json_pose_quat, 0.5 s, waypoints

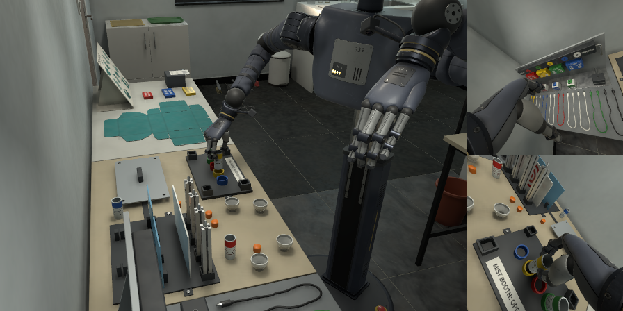R 277 -395 900, 0 0 -100, 100 2 0, 24, tips 14 28 123, 24 66 125, 6 67 124, -10 43 56, -22 42 51. L 599 330 1325, 0 0 -100, -100 0 0, 96, tips 15 12 123, 21 -106 124, 4 -106 125, -13 -107 122, -28 -104 102. Base. Camera 1203 595 1638, -63 -62 -48, -70 71 1
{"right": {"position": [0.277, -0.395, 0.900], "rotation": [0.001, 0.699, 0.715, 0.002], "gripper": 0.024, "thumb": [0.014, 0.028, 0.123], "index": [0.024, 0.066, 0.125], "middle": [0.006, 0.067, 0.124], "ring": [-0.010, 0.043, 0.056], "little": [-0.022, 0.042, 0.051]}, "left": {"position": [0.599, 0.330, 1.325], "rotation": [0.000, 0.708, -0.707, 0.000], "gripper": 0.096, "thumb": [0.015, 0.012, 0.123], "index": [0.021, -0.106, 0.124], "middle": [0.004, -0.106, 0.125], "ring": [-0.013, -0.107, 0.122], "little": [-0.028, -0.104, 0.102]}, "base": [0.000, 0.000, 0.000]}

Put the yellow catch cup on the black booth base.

{"right": {"position": [0.279, -0.393, 0.886], "gripper": 0.010, "thumb": [0.015, 0.041, 0.120], "index": [0.023, 0.059, 0.123], "middle": [0.006, 0.061, 0.122], "ring": [-0.011, 0.043, 0.056]}, "base": [0.000, 0.000, -0.001]}
